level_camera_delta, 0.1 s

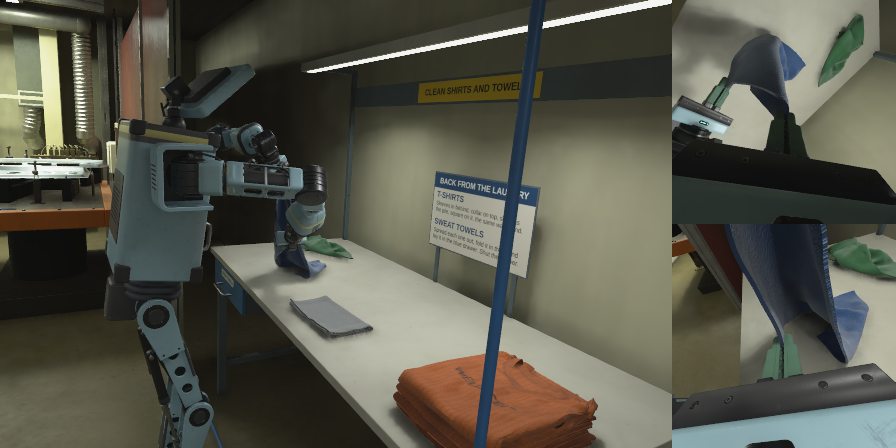R -178 449 1748, -32 50 80, 92 -4 39, 3. L -193 237 1820, 36 88 32, 43 -46 78, 3. Base. Camera 1404, 1 20 98, 100 -6 0

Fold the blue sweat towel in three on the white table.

R505487494499508498497 L503491501494488495497 B500500500
